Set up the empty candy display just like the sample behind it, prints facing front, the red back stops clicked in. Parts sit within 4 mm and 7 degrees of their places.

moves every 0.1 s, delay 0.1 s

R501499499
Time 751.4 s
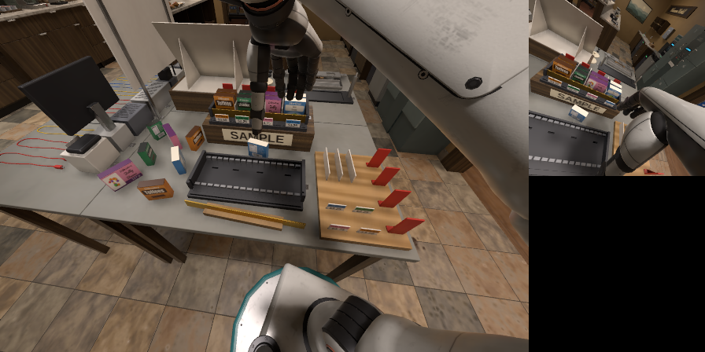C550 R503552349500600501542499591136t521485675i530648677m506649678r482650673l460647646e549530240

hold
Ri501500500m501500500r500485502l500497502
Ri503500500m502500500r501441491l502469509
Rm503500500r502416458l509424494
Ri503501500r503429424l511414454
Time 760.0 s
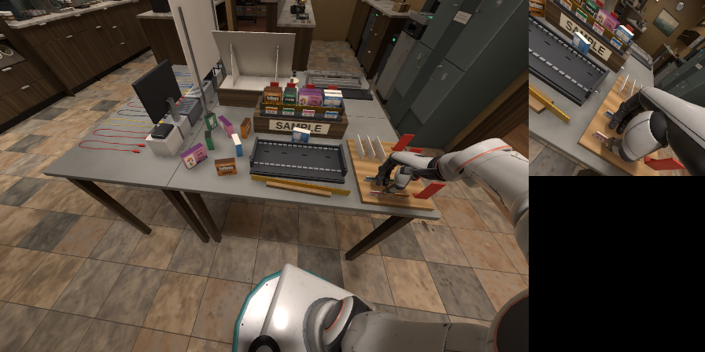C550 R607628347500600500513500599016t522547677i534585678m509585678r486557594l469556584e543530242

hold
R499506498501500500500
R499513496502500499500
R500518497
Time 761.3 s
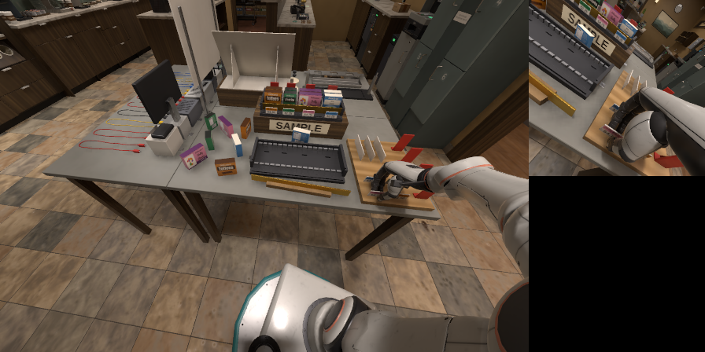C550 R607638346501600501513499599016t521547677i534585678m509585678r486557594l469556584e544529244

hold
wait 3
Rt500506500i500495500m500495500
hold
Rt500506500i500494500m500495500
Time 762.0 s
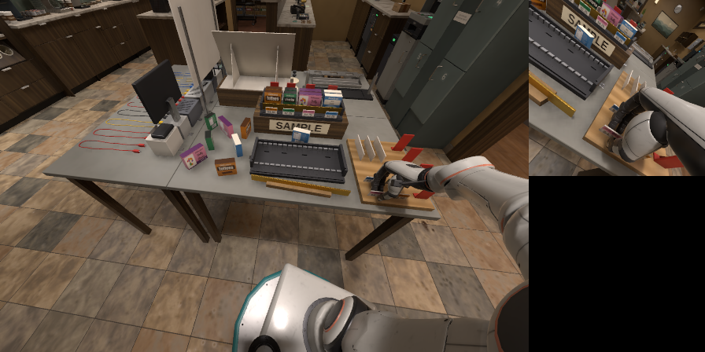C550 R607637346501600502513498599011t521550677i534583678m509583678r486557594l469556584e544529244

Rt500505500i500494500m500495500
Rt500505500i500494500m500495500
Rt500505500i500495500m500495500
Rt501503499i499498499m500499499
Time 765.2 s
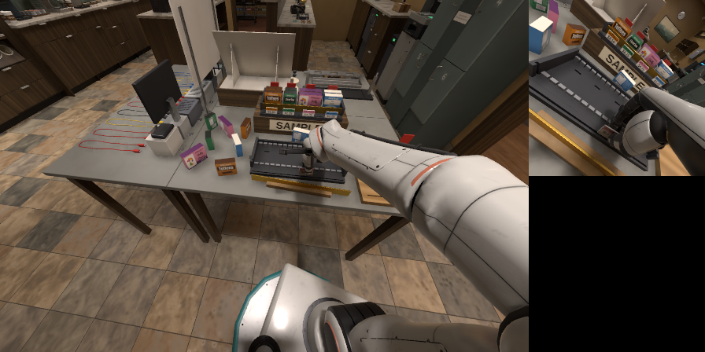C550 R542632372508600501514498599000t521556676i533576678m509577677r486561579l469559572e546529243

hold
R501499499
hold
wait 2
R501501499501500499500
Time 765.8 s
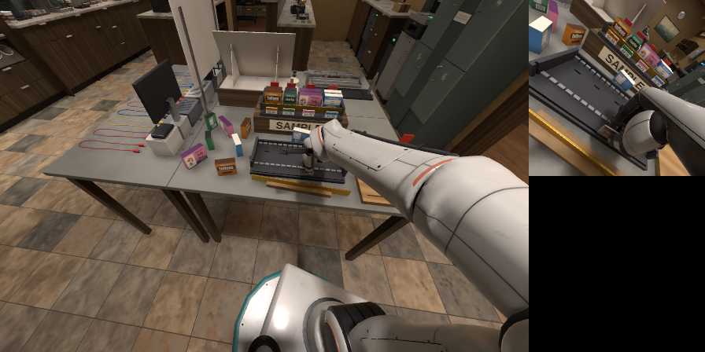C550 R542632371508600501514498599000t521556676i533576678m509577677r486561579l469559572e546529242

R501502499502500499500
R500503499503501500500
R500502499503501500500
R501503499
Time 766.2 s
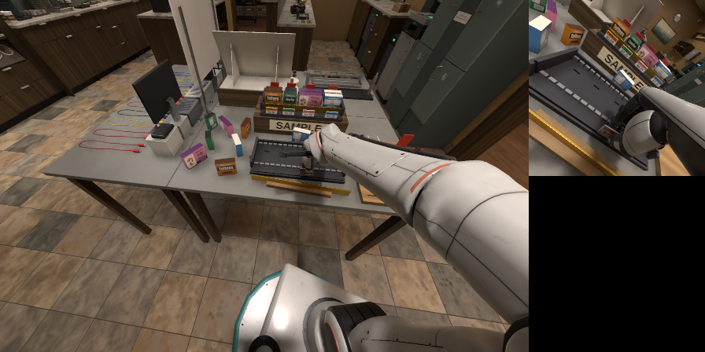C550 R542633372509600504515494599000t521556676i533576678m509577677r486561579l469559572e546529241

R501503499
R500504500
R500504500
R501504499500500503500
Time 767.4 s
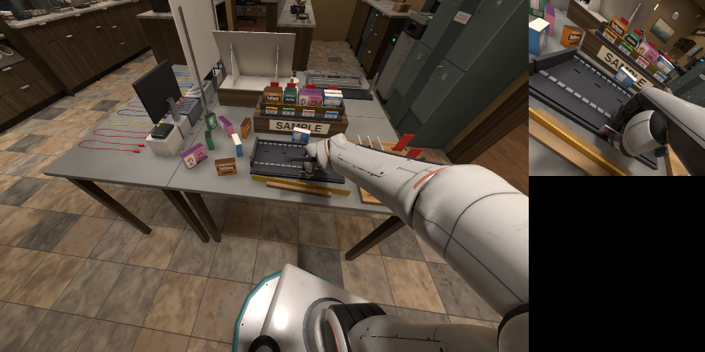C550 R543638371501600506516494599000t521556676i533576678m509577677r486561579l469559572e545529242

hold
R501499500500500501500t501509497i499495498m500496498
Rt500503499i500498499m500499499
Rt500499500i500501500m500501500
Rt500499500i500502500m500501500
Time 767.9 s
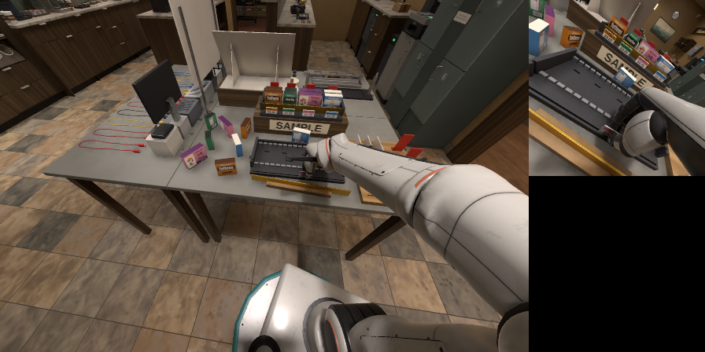C550 R543638372500600506516494599000t521555676i534576678m509577677r486561579l469559572e545529243

Rt500498500i500502500m500502500
Rt500498500i500503500m500502500
R500500499t500495500i500506500m500505500r500499502l500499502
hold
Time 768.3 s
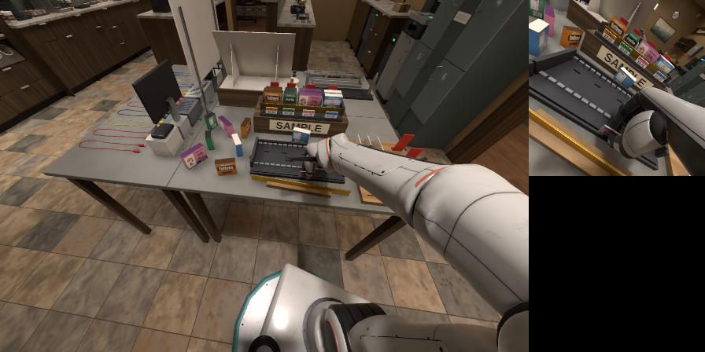C550 R543638372500600506516494599005t521553677i534579678m509580678r486561579l469559572e545529243

Rt501497500r500497508l501497507
Rr500498505l501498504
Rr500496506l501497505
Rr500498505l501498504
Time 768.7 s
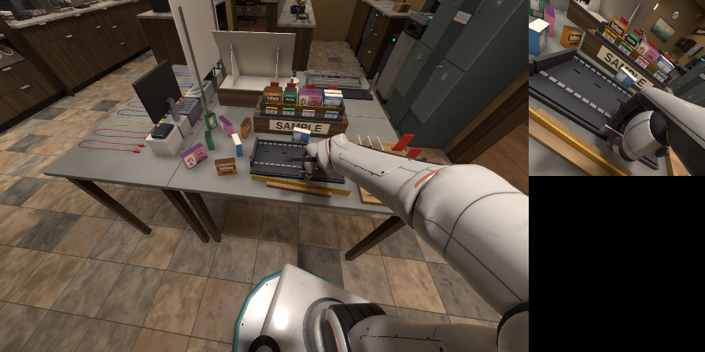C550 R543638372500600506516494599013t521549677i534583678m509583678r486558586l469556578e545529243

Rr500498504
Rr500500503l501500503
Rr500501502
R501498499t500498500i500502500m500502500r500501502l500501502
R500491499r500501502
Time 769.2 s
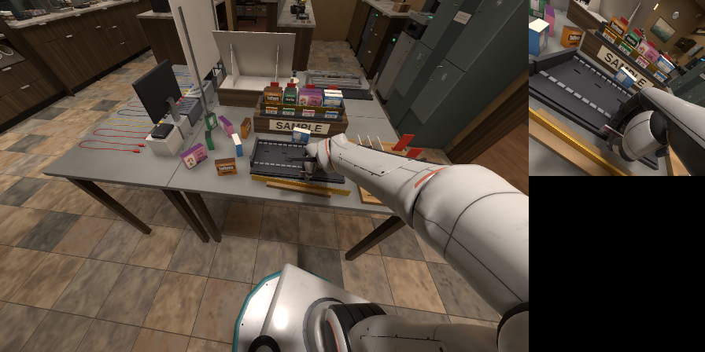C550 R543638371500600506516494599013t521549677i534584678m509583678r486556592l470555583e545529242

R502482499
R510473497500500499500
R520469493
R533475489499500499500
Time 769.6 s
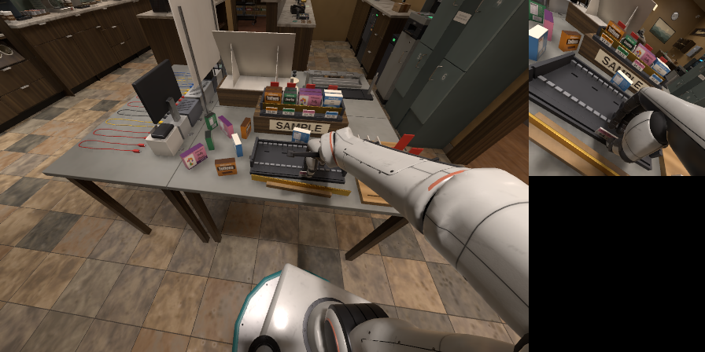C550 R546630371501600506516494599017t521547677i534585678m509585678r486557593l470555584e545530236

R544484485498500498500
R549492483498500497500
R550496483498499497500
R551499483498499497500
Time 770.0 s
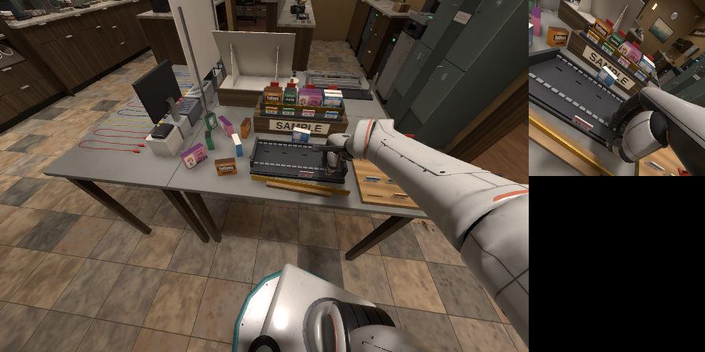C550 R564623364504600504515495599017t521547677i534585678m509585678r486557593l470555584e542531231

R552500483498500497500
R552500482498500496500
R551501482498500496500
R551501483498500496500
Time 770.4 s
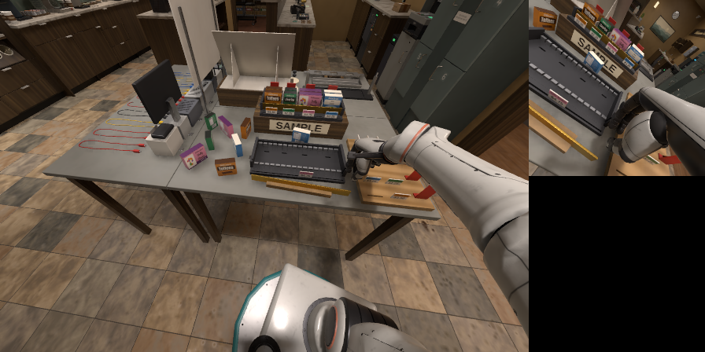C550 R586623357508600502514497599017t521547677i534585678m509585678r486557593l470555584e539530233

R552501483498500497500
R551501483498500497500
R550502483498500496500
R546503484498500496500
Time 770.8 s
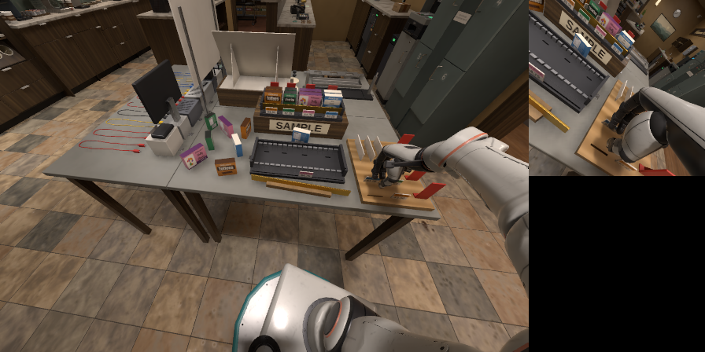C550 R609624349511599500513498599017t521547677i534585678m509585678r486557593l470555584e541530240

R538506486
R528508490499501497500
R518508494
R508505497499500498500
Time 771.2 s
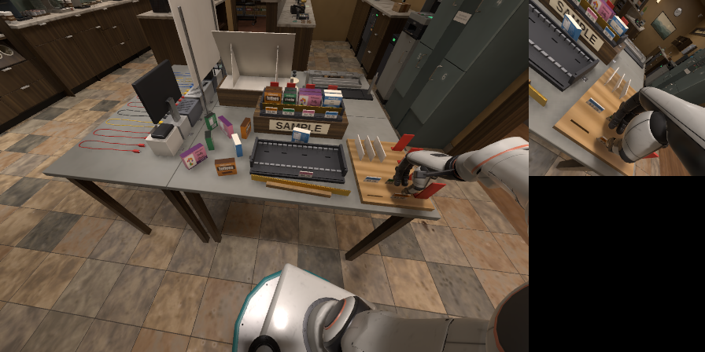C550 R624626344514599499514499599017t521547677i534585678m509585678r486557593l470555584e545529244

hold
hold
hold
hold
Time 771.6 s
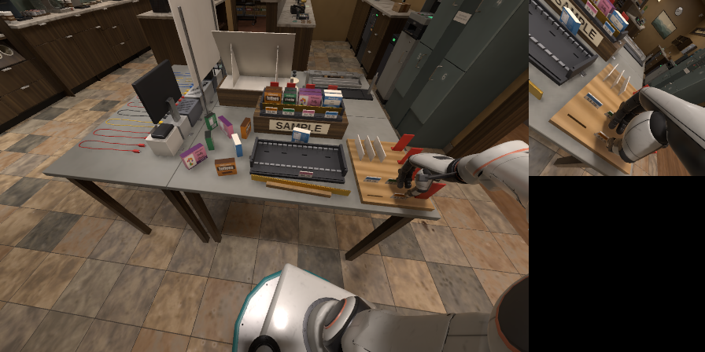C550 R625627344516599498513500599017t521547677i534585678m509585678r486557593l470555584e545529245

hold
R499500500
R498500500
hold
hold
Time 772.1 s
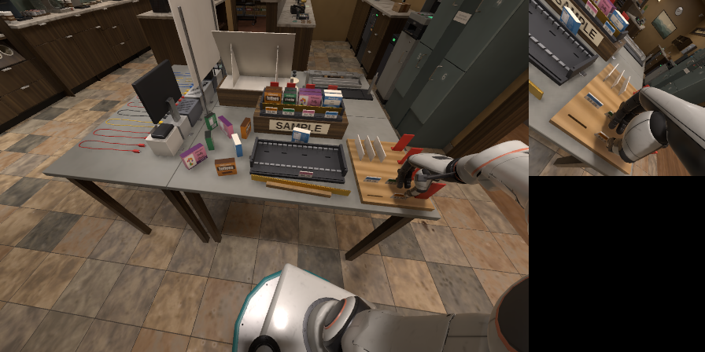C550 R624627344516599498514500599017t521547677i534585678m509585678r486557593l470555584e545529244

hold
R501505499
R502511499501499501500
R501517499
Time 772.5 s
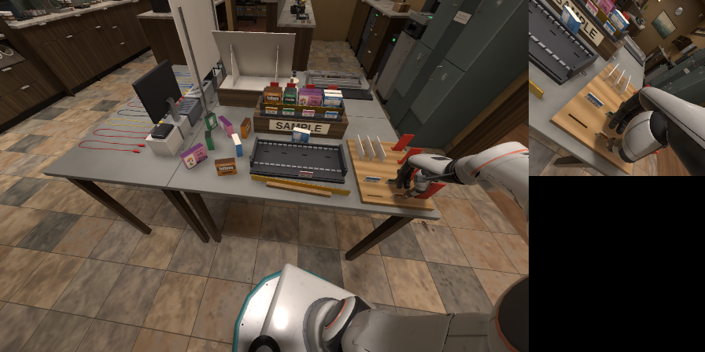C550 R625630344515599499513499599017t521547677i534585678m509585678r486557593l470555584e546529245

R500519499
R500517499
R500511499
R500505499
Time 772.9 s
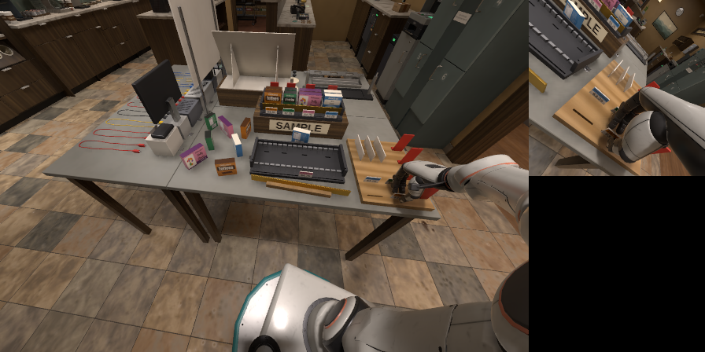C550 R625637344515599499513499599017t521547677i534585678m509585678r486557593l470555584e548530247

hold
hold
Rt500503500i500497500m500498500
Rt500505500i500495500m500496500
Rt500505500i500495500m500496500
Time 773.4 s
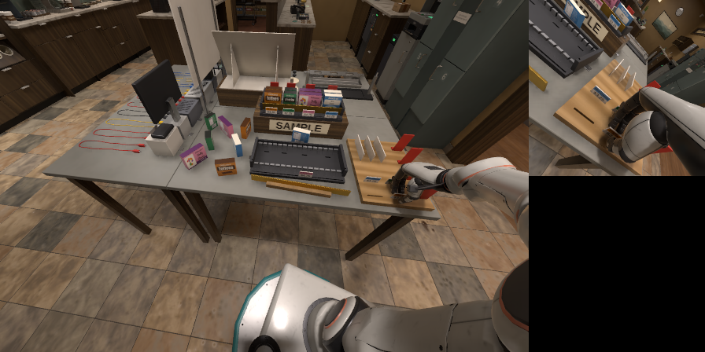C550 R625637344515599499513499599014t521549677i534584678m509584678r486557593l470555584e548530248

Rt500505500i500494500m500495500
Rt500504500i500494500m500495500
Rt500504500i500494500m500495500
Rt500504500i500495500m500495500
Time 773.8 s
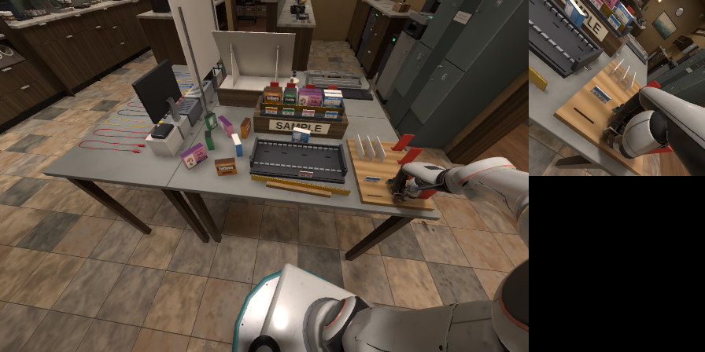C550 R625637344515599499513499599002t521554677i534577679m509578678r486557593l470555584e548530248

Rt500502499i499498499m500499500
Rt501507497i499496498m500498498r500500498l500501499
Rt501512496i498494497m499497497r500500496l501501496
Rt501513496m499496498r500500496
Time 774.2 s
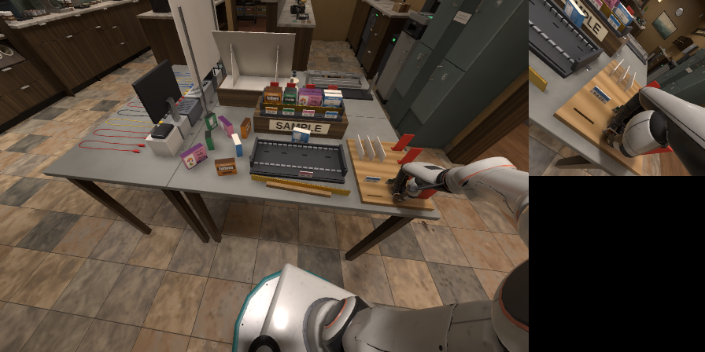C550 R625637344515599499513499599000t521555676i534576678m509577677r486557592l469556584e548530248

Rr500500496l501501496
Ri498493497m500495498r500500496l501501497
Rr500500496l501501497
Rr500501496l500501497
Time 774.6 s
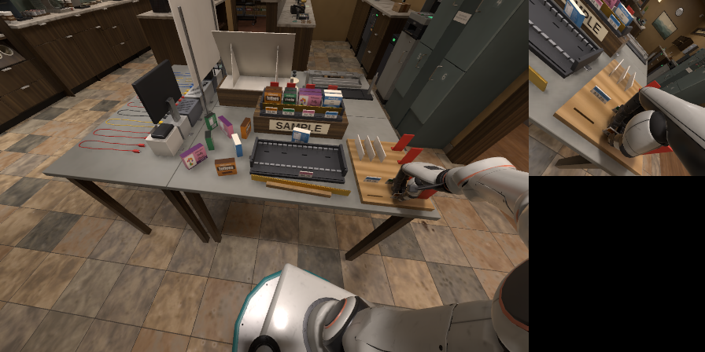C550 R625637344515599499513499599000t521556676i534576678m509577678r486557587l470557579e548530248

R499498499i499493498r500501496l500501497
R499491499
R498483500r499501496l500501497
R488477503
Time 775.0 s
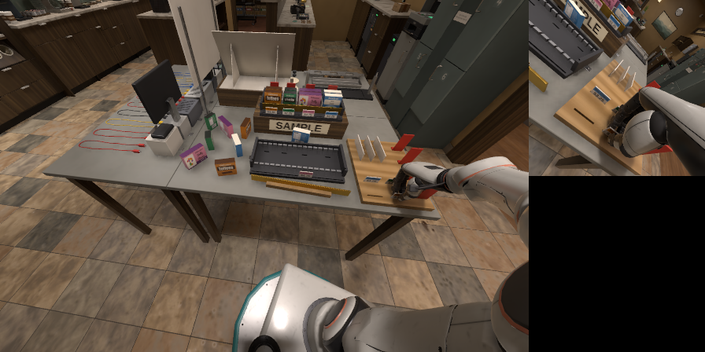C550 R625635343515599499513499599000t521556676i534576678m509577677r487558583l470558575e546529246

R475476506
R461481510499500499500r500502499l500501499
R452490512
R447495514500500499500
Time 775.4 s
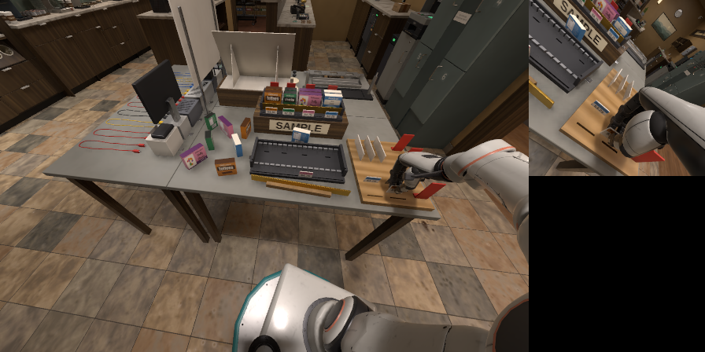C550 R612626347516599499513499599000t521556676i534575678m509577678r486559580l469560573e540530238

R448497514500500499500r499502499
R448498513
R447499513500500500500
R446498514
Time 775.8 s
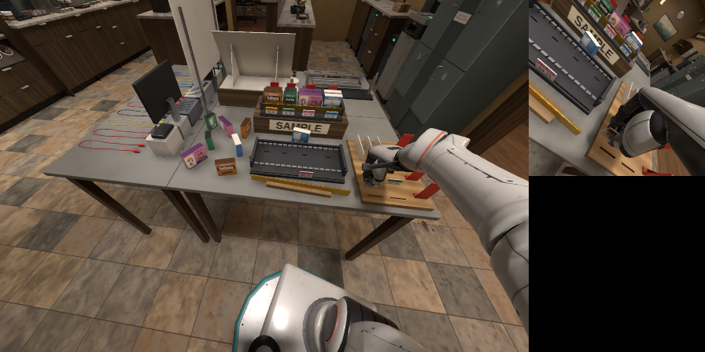C550 R589625353518598498513500599000t521556676i534575678m509577678r485561579l469560573e539531230

R448498513
R447499513500500501500
R447500513500500500500
R448500514
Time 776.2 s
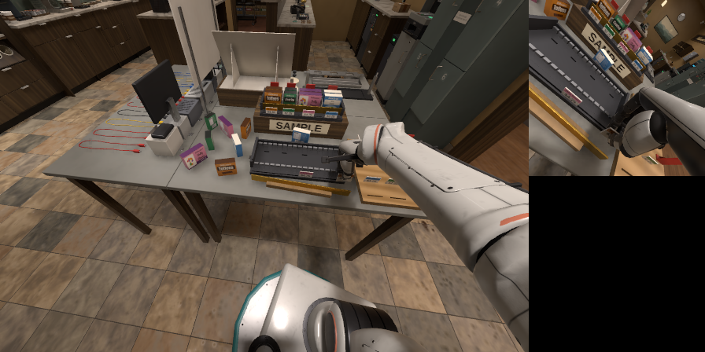C550 R566624359520598498514499599000t521556676i534575678m509577678r485561579l469560573e544531229

R448499514499500501500
R448498513499500501500
R448499513500500500500
R447499513
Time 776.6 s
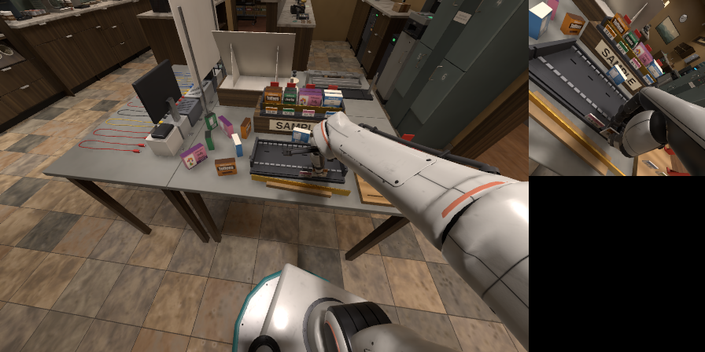C550 R544624365521598497514500599000t521556676i534575678m509577678r485561579l469560573e547530237

R448499513
R449499513500500500500
R448500514
R448502514
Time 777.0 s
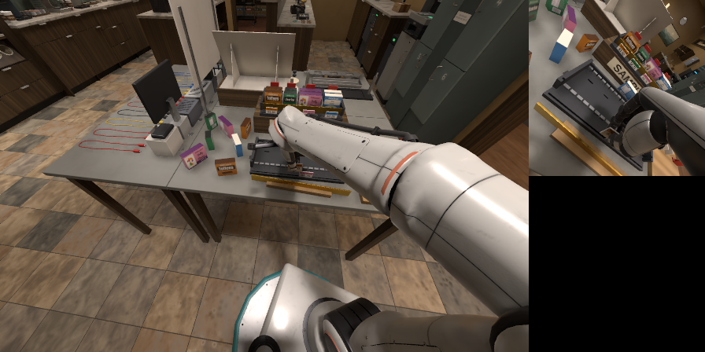C550 R521624371522597497515499599000t521556676i534575678m509577678r485561579l469560573e543530250

R450505513499499500500
R456509511
R464513509
R477515505500500501500
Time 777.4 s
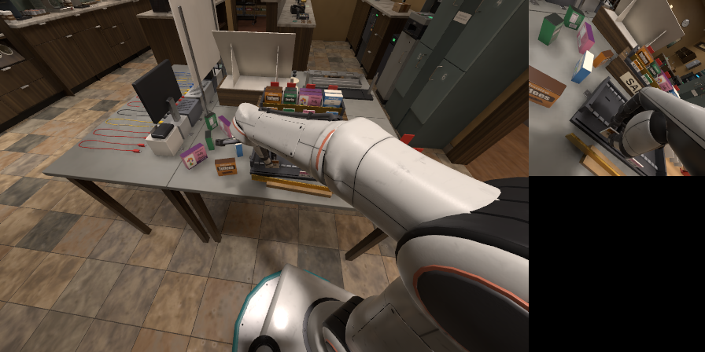C550 R500627377523597496514500599000t521556676i534575678m509577678r485561579l469560573e535532262

R489515502
R497509500501500501500
R500503500
hold
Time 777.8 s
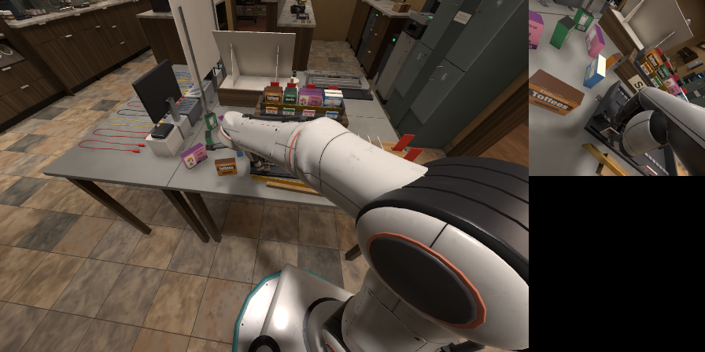C550 R495632378523597497514500599000t521556676i534575678m509577678r485561579l469560573e533533265

R501499499
hold
hold
R501499499
R502498499
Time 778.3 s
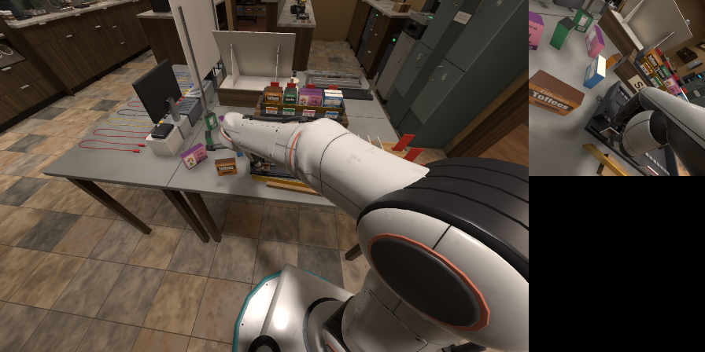C550 R495632378522597497514500599000t521556676i534575678m509577678r485561579l469560573e533533265

hold
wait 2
R500500499
R500502499502500500500
R500503499503501500500
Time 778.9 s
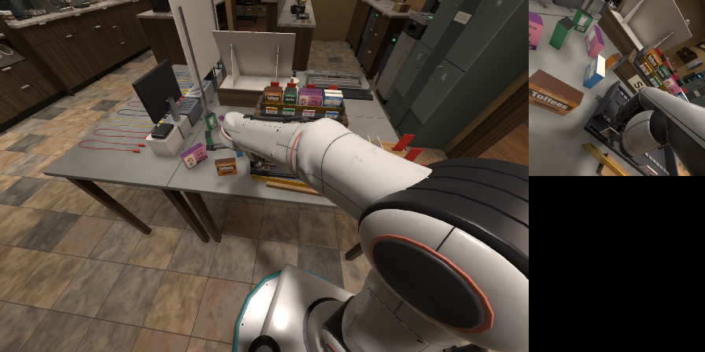C550 R495632378522597497514500599000t521556676i534575678m509577678r485561579l469560573e533532264

R500503499503501500500
R500504499503500500500
R501504499
R501503500
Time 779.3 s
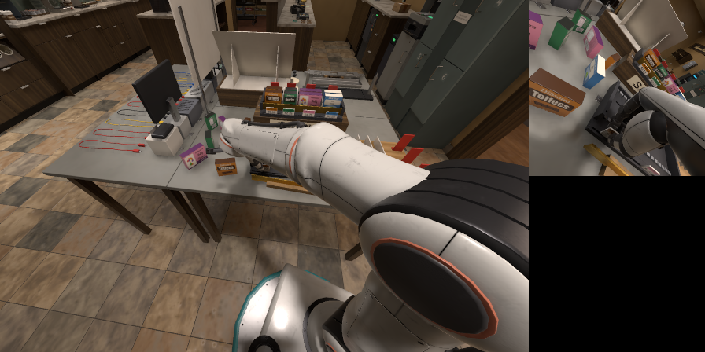C550 R495634378523597501515495599000t521556676i534575678m509577678r485561579l469560573e533532264

R501503500
R501504499500501501500
R502503498500501503500t502511496i498493497
R503503499501500505500
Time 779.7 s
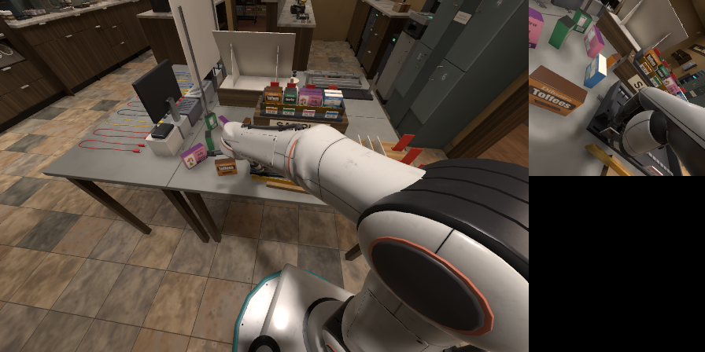C550 R495636378522598501516495599000t521556676i534575678m509577678r485561579l469560573e533532264

R502502499501500506500
R502503499501500505500
R501503499
R501502499
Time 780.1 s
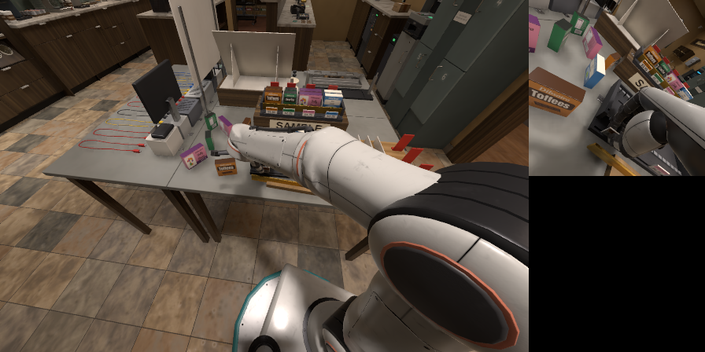C550 R495638378514599502516495599000t521556676i534575678m509577677r485561579l469560573e534532263

hold
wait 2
Rt501506499i499497499m500497499
Rt499500500i500499500m500499500
Rt500499500i500501500m500501500
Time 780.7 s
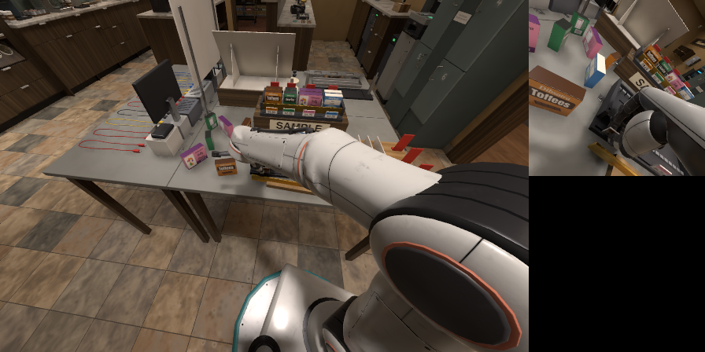C550 R495638378514599503516495599000t521555676i534576678m509577678r485561579l469560573e534532263

Rt500499500i500502500m500502500
Rt500498500i500502500m500503500
Rt500498500i500503500m500503500
Rt500495500i500506500m500504500r500498505l501497503
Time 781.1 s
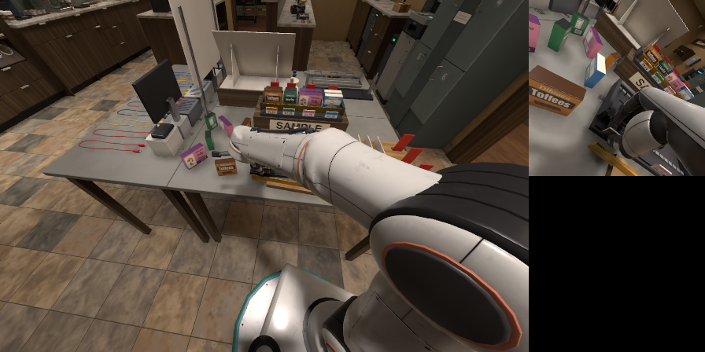C550 R495638378514599502516495599004t521553677i534578678m509579678r485561579l469560573e535532263

Rt500497500m500504500l500498504
Rr500497510l501497508
Rr500499506l501499504
Rr500500505l501500502
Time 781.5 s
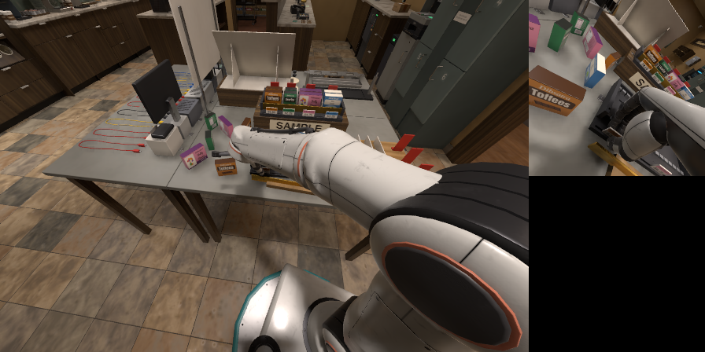C550 R495638378514599502516495599012t521550677i534583678m509584678r486558587l469557579e535532263

Rr500500503l500500502
Rr500499504
Rr500500503l500500502
Rr500499502l501500502
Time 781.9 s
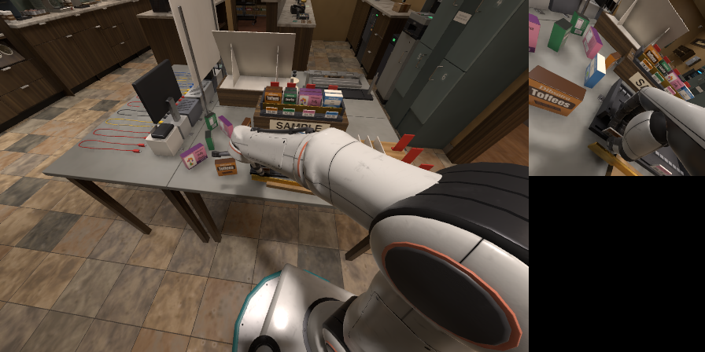C550 R495638378514599502516495599013t521550677i534584678m509584678r486557592l469556582e535532263

R501495500t500498500i500502500m500502500l501500502
R500487500
R505477499l501499501
R515470497l501499501
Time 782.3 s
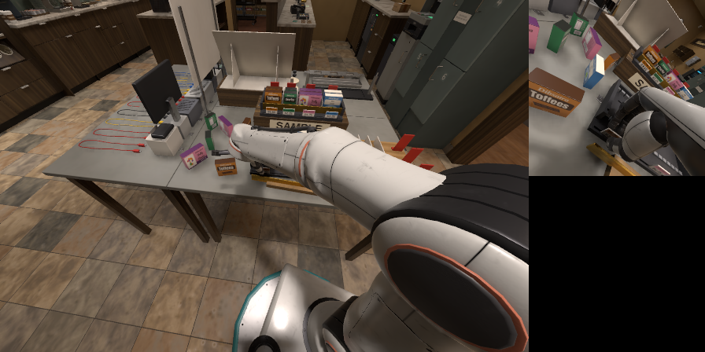C550 R495634378514599503516495599016t521548677i534585678m509585678r486557594l470556583e536531261

R529471496499500500500
R542479494l500500501
R550488493499500499500
R553493493
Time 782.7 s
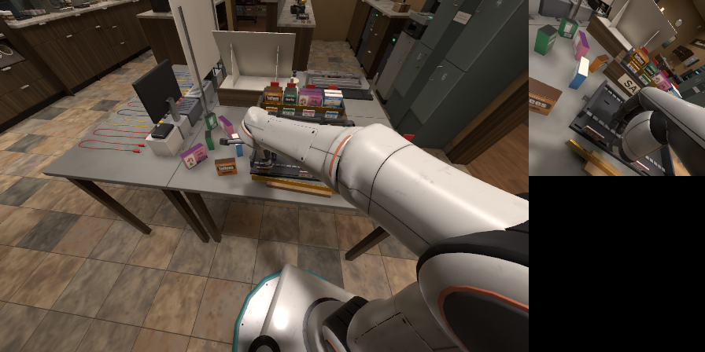C550 R509624376515599502516496599016t521548677i534585678m509586678r486557594l470556584e543530251

R553497493499500499500
R553499493
R553499493499500499500
R553499493
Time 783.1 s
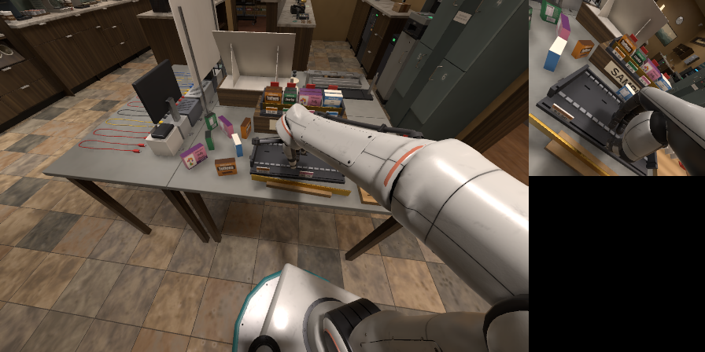C550 R532623373515599501515497599016t521548677i534585678m509586678r486557594l470556585e546529243

R553499493500500498500
R553500493
R553500493
R553500493499500499500
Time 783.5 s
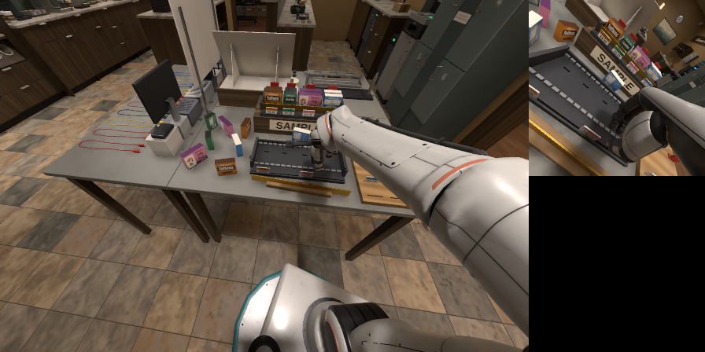C550 R555623370516599500514497599016t521548677i534585678m509586678r486557594l470556585e545530238

R553499493
R553499493499500498500
R553499493
R554500493
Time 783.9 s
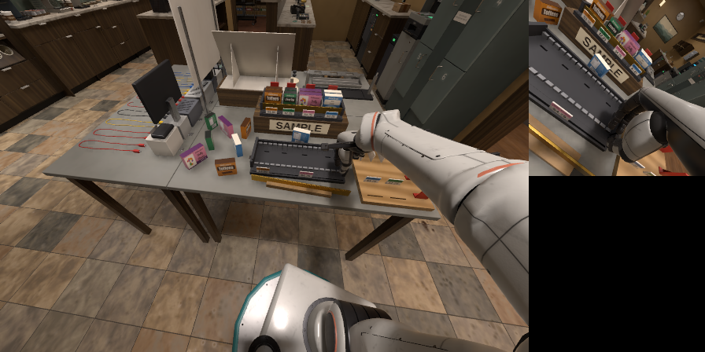C550 R578623367517599499514499599016t521548677i534585678m509586678r486557594l470556585e544530240

R554500492500500498500
R553500493
R552500493499500498500
R553502493
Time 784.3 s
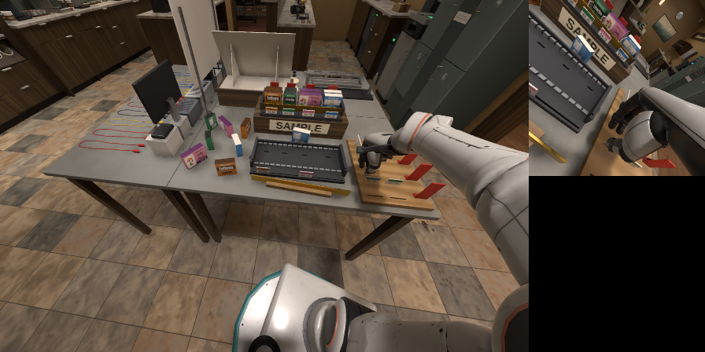C550 R601624364518598499514499599016t521548677i534585678m509586678r486557594l470556585e546529246

R550502493
R544504493500500498500
R535506495
R524508496
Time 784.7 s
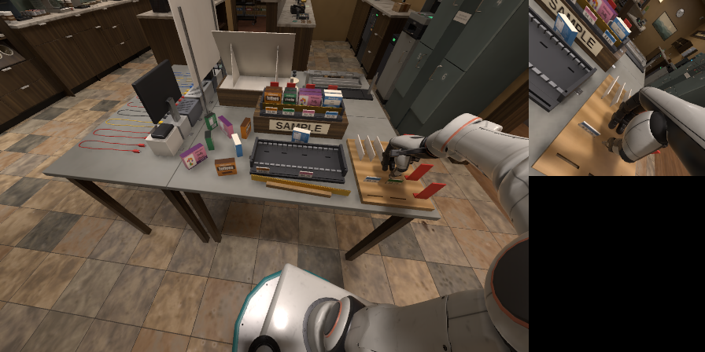C550 R622625362519598498513500599016t521548677i534585678m509586678r486557594l470556585e551530253

R513507497
R504503499
hold
hold
